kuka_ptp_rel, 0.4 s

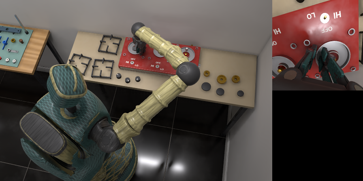R joints 118 20 65 106 -68 -70 -100, 660 68 891, 0 0 -100, 6 100 0, 18. Torso joints 507. Base. Camera -60 -636 2482, 27 31 -91, 63 -77 -8

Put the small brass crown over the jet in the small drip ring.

PTP_REL {A1 1.01, A2 0.73, A3 1.43, A4 -0.41, A5 1.28, A6 -2.00, A7 0.21}
